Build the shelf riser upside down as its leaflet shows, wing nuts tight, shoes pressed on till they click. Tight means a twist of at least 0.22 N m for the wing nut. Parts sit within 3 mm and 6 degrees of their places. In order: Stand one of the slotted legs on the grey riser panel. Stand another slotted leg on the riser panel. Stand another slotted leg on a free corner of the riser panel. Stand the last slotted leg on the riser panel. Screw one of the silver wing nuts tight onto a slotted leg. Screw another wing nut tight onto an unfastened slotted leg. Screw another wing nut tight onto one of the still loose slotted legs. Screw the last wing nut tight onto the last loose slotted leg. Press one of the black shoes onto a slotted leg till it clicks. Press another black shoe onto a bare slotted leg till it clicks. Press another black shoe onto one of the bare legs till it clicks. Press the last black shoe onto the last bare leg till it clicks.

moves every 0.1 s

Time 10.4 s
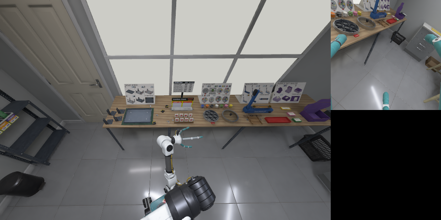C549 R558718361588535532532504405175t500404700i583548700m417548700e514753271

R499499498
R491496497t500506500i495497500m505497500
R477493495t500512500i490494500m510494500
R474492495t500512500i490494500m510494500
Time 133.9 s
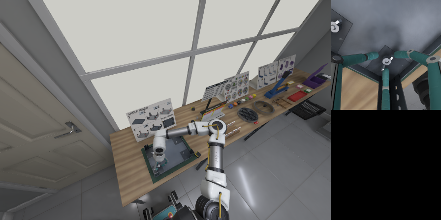C549 R486737309495599485556491418037t500475699i522513699m478512700e574643333

hold
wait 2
R500487498t500497500i503501500m497501500
R500478499500497500500t500496500i504502500m496502500e505491497
R500479500501479503500e506494497
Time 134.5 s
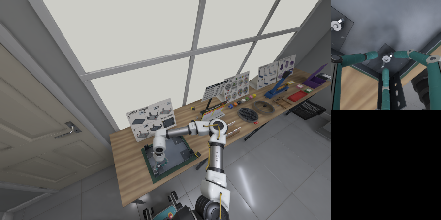C549 R486735308495599485556491418039t500474699i523513699m478513700e575641332

R501489502501460506500e508502498
R501495504501446509500
R502498504502442509500
R502499505502441510500
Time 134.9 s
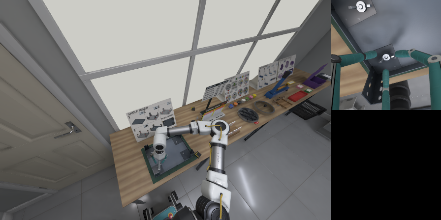C549 R487730309495599484593499463045t500472700i525514699m475514700e577642332

R501499504503441510500e506512500
R502499504503441510500e508508499
R501499504503441511500e506509499
R501498505502442511500e506511499
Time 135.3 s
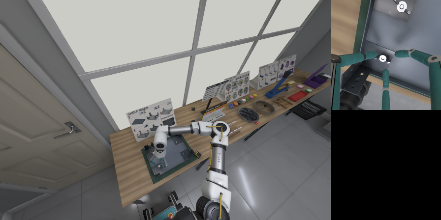C549 R488730311494598483593512536045t500472700i525514699m475514700e579645331

R502499504502445510500e506510499
R501499502502462507500
hold
hold
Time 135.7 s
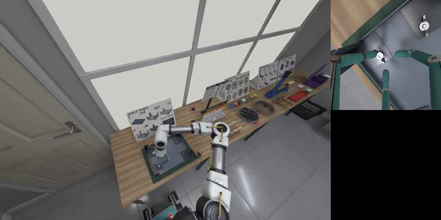C549 R488730312494598482562518576045t500472700i525514699m475514700e580648332

R499499499500499500500
hold
hold
R501499503
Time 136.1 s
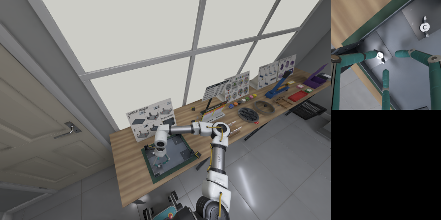C549 R488730312494598482561518577045t500472700i525514699m475514700e580648332

R503500508
R504500512
R504501512
R503505508
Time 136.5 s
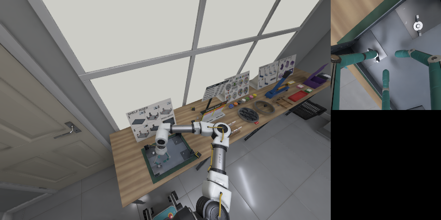C549 R489730316494598482561518577045t500472700i525514699m475514700e581649331

R501509503
R500512500
R500512499
R504508498
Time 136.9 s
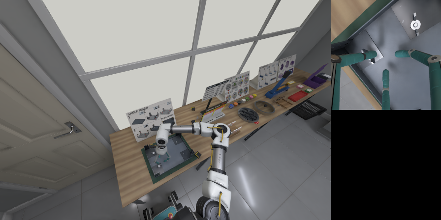C549 R490734317494598482561518577045t500472700i525514699m475514700e582651331

R508503498
R510500496
R511499494
R509499492
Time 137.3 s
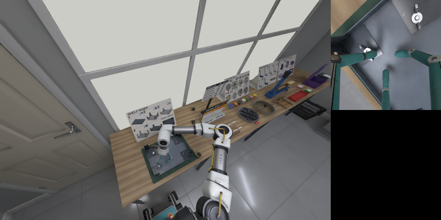C549 R493735317494598482561518577045t500472699i525514699m475514700e585651330

R508499490
R506499487
R504499486
R501499486t500499500
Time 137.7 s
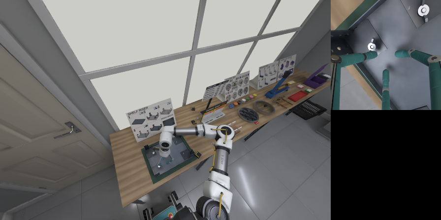C549 R495735313494598482562518577043t500474699i525514699m475514700e587652329

R497499487t500497501
R493499489t500496501
R490499490t500494501e490498504
R488499493e490497504
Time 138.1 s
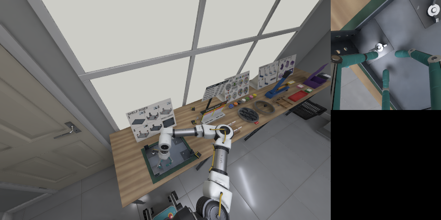C549 R494735310494598482562518577043t500475699i525514699m475514700e585651330

R487499496t500494501
R487499500t500495501
R487499503
R488499506
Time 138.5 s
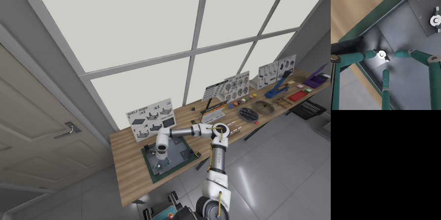C549 R489736310494598482561518577046t500469700i525514699m475514700e580651332

R490499508
R494499510
R497499510t500501500
R499499511t500503499
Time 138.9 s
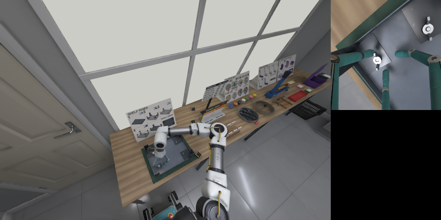C549 R487736313494598482561518577048t500467700i525514699m475514700e578651333

R502499510t500504499
R505499509t500505499
R508499507t500505499
R510499504t500506499
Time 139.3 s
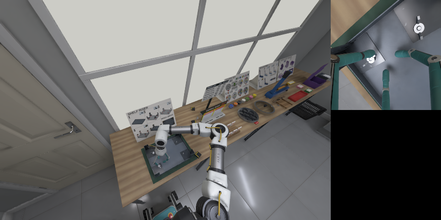C549 R488736317494598482561518577047t500467700i525514699m475514700e580652332

R511499501
R512499498t500507499
R512499495
R512499492t500506499
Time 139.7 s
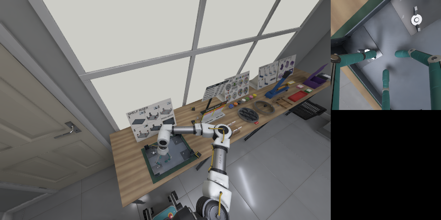C549 R492736317494598482562518577045t500472699i525514699m475514700e585652330

R510499490t500504499
R507499488
R505499486t500501500e504499498
R502499485t500499501e501497499
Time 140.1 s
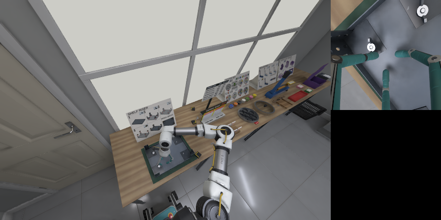C549 R495736314494598482562518577041t500477698i525514699m475514700e587652329

R498499486t500496501
R494499488t500495501
R492500490t500494501
R489499492t500492501
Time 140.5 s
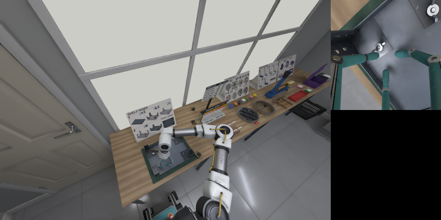C549 R494736311494598482562518577041t500477698i525514699m475514700e585651330

R488499494t500491502
R486499498t500492501
R487500502
R488500505
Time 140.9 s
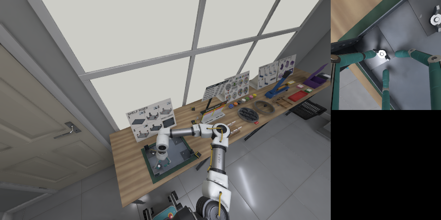C549 R489736309494598482561518577046t500469700i525514699m475514700e581651332

R490499507
R492499509
R495499510t500501500
R498499510
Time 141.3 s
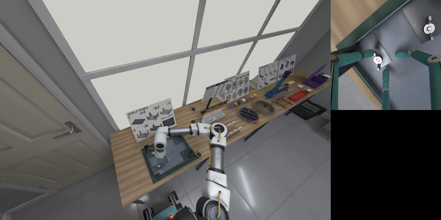C549 R487736312494598482561518577048t500467700i525514699m475514700e578651332

R501499510t500503500
R501499507t500504500
Rt500505500
Rt500506499
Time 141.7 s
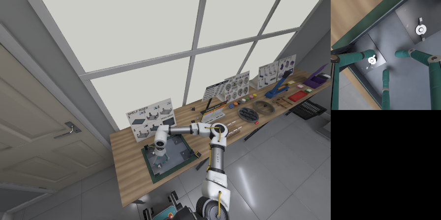C549 R487736316494598482561518577047t500467700i525514699m475514700e579651332

R500499499t500506499
Rt500506499
hold
hold
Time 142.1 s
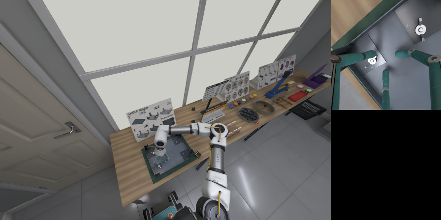C549 R487736316494598482561518577045t500470700i525514699m475514700e579651332

R503499501t500504499
R506499504
R509499504t500504499
R510499503
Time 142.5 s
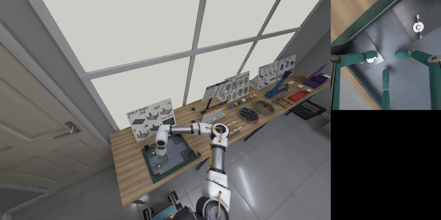C549 R489736317494598482561518577045t500471700i525514699m475514700e581652332

R511499500
R512499497t500504499
R512499494
R510499491
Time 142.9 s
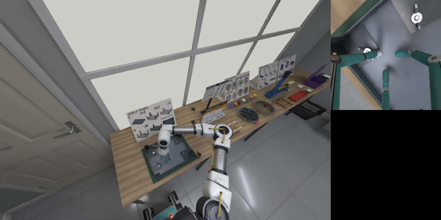C549 R493736317494598482562518577043t500473699i525514699m475514700e586652330

R508499489e508498496
R506499487t500501500
R503499486t500499500
R500499485
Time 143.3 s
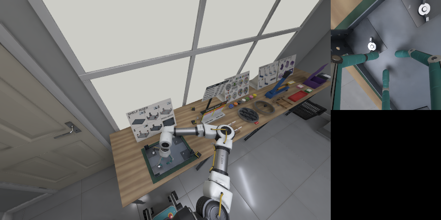C549 R495736314494598482562518577041t500476699i525514699m475514700e587651329

R496499487t500495501
R493499489t500495501
R490499491t500493501
R488499493t500492502
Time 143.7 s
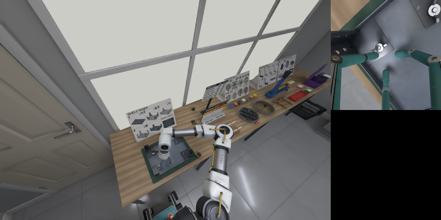C549 R493736310494598482562518577042t500475698i525514699m475514700e585651330

R487499496t500492502
R487499500
R488499504
R488499506
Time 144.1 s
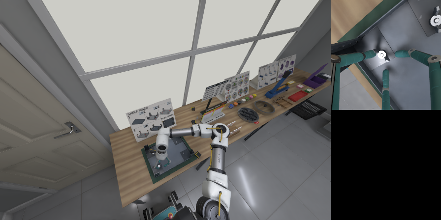C549 R489736310494598482561518577046t500469700i525514699m475514700e580651332

R490499508
R493499510
R497499510t500501499
R500499511t500503499
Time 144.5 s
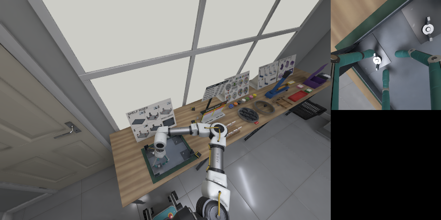C549 R487736313494598482561518577048t500466701i525514699m475514700e578651333

R503499510t500504499
R505499509t500505499
R508499506t500506499
R510499504t500506499
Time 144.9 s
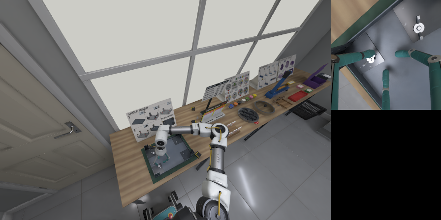C549 R488736317494598482561518577047t500467700i525514699m475514700e581652332

R511499501t500507499
R512499498e512500495
R512499495t500507499e514498494
R512499492
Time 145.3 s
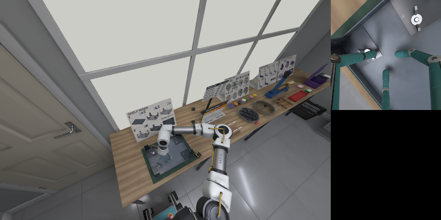C549 R493736317494598482562518577044t500472699i525514699m475514700e585652330

R508499492
hold
hold
R503500493t500499500
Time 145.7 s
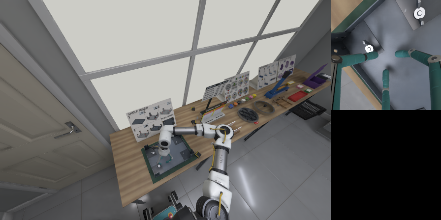C549 R494736316494598482562518577042t500475699i525514699m475514700e586652330

R504500489
R504500486t500498500
R501500485t500498500
R497500486t500496501
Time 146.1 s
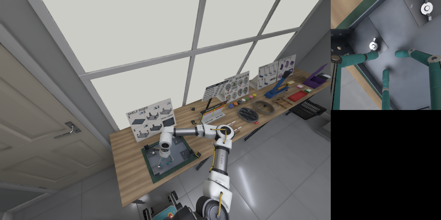C549 R495737313494598482562518577042t500475698i525514699m475514700e587652329

R493499488t500495501
R491499491t500494502
R489499492t500493502
R487499496t500493501
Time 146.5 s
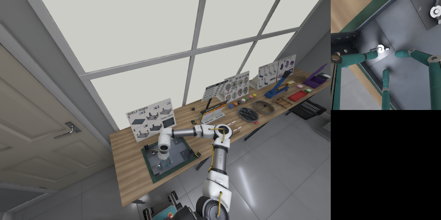C549 R492737310494598482561518577044t500473700i525514699m475514700e584652331

R487499499t500494501
R488499503
R489499505
R490499508
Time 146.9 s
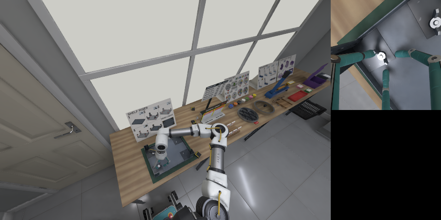C549 R489737310494598482561518577047t500468700i525514699m475514700e579652332

R492499510t500500499
R496499511t500501499
R499499511t500503499
R502499510t500504499
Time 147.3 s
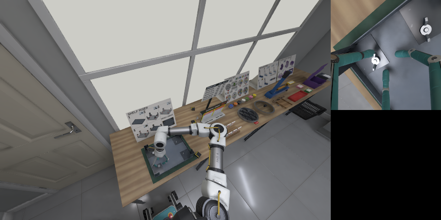C549 R487737314494598482561518577048t500466700i525514699m475514700e578652333

R505499508t500505499e509497497
R508499506t500505499e511497496
R510499504t500506500e511501496
R511499502e513503495
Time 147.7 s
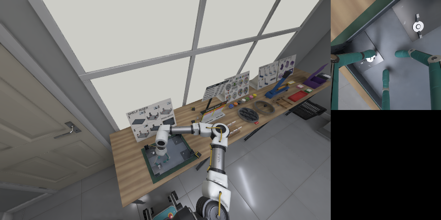C549 R489736317494598482561518577047t500468700i525514699m475514700e581651331

R512499499t500507499
R512499495
R511499493t500506499
R506498495
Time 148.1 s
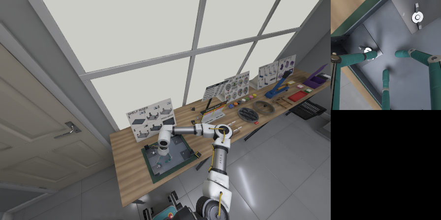C549 R493737317493598482562518577044t500472699i525514699m475514700e585652330

R501495498
R499489499t500501500
R498483500t500503500i498499500m503498500
R498484500t500504500i493496500m507496500
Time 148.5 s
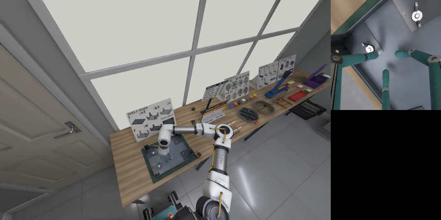C549 R493734317494598482561518577041t500476699i525514699m476514700e585651330

R498489499t500504500i491495500m504497500
Rt500504500i496498500m504497500
Rt500501500
Rt500505499i494497498m508496498
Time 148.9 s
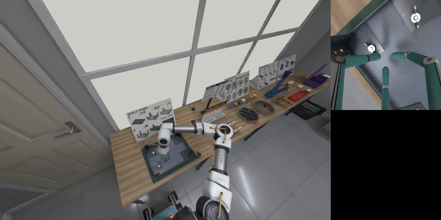C549 R493731317494598482561518577028t500481699i518510699m481510700e585650330

Rt500501500i498499500m502499500
Rt500502499i497498499m503499499
R499498498500502499500t500498501i502501501m498501501
R496498495500516497500
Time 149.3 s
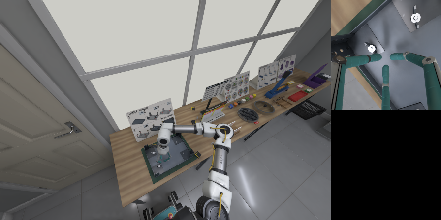C549 R493731317494598482562518576021t500483699i515508699m485508699e585650330

R492498491500531494500e493492502
R489498487499542492500
R488498486499545492500
R487499486500546492500
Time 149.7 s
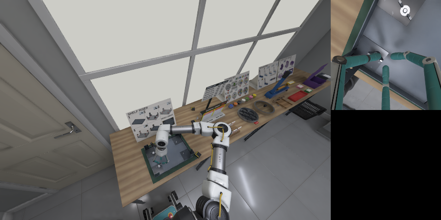C549 R489731314495598483590512541024t500481700i516509699m484509699e581647331

R488498487500546492500e486492504
R488498487500547492500e485488503
R489499488500544493500
R492503491500530496500
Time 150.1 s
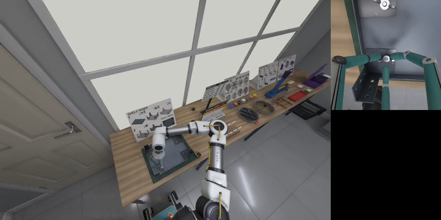C549 R485731310496599486599502485024t500481700i516509699m484509699e574643333

R496509494500515498500
R499513498
R500512499500502500500
R500507499500505499500
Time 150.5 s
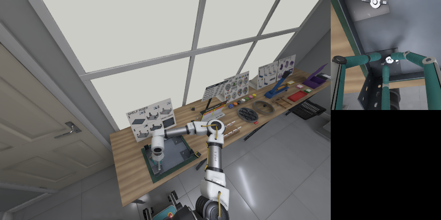C549 R484735309496599487596500472024t500481700i516509699m484509699e573645334

R500503500500511498500
R500500501499521497500
R501499501499529496500e504497499
R501499501499533496500
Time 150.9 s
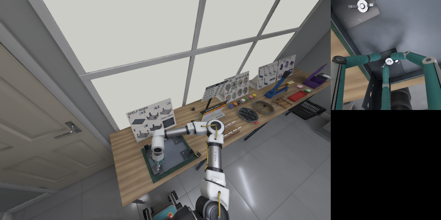C549 R485736309496599487587497451024t500481700i516509699m484509700e573644334

R501499501499534496500
R501499500498535495500m501499500
R502499500498535495500e502495498
R502499500498535495500i498504500m502496499
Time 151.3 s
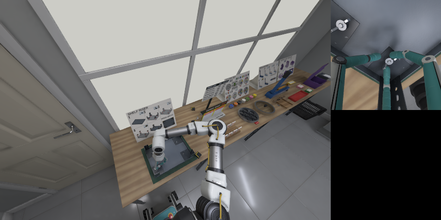C549 R485735309496599486558491419026t500481700i517506699m483512700e573642333

R502499500499534495500m502495499
R502499499499531496500i497506501m502494499
R501499499499527496500i497508501m502493499
R500499499499524497500i497509501m502492499
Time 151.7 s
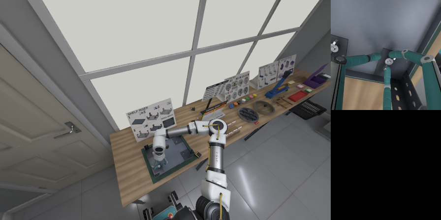C549 R486736310496599486522488403026t500481700i517504700m483514700e574641332

R500499499499522497500i497510500m503490498
R500499498500518498500i496511500
R500499498500514498500i496512500m502488498
R499499498500511498500i496514500m503486497
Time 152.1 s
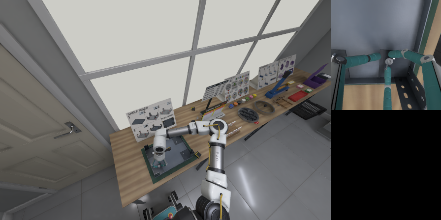C549 R487736310495599487499487401026t500481700i518503699m483515700e574640332

R499499499500510498500m503485497e500496499
R499499499500510498500i496516500m503484497
R499498499500511498500i496517501m503483497
R500499499499511498500i495518500m503482497
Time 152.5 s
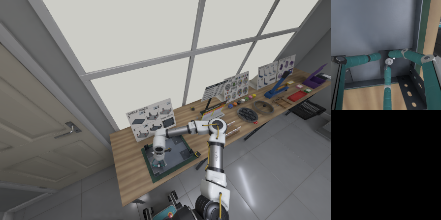C549 R486737311496599487486486402026t500481700i518503699m484515700e573640333

R499499499499511499500m503481497
R499498499500511499500i494520500m503480497
R499498499500511498500i494521501m503479497
Ri494522500m503478496
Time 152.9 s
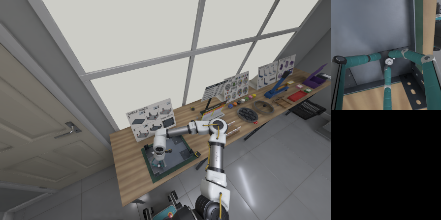C549 R486737311495599486476486404027t500481700i518503699m483515700e574640333

Ri494523500m504477496
Ri493524500m504475495
Ri493525500
Ri493526500m504474495
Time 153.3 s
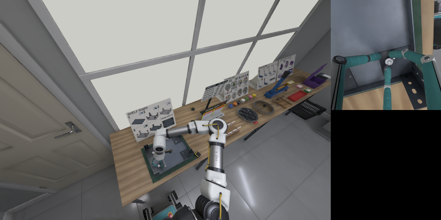C549 R486737311496599486472486405027t500481700i518503699m483515700e574640333

R498499499500500500500t500497500i495529499m502474495
R497498499501491501500t500495500i497531499m499475495
R497498499501480503500i498532499m499474495
R496498499502473504500i498533499m498475495
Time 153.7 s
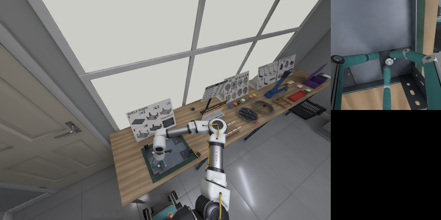C549 R486737311495599487483486402030t500477700i519506699m483512699e574641333

R496497499501470504500i498533499m498476495
R496494498501470504500i498532499m498477495
R496488498501472503500i499526499e501497499
R497474497501481502500i499523500m501482496
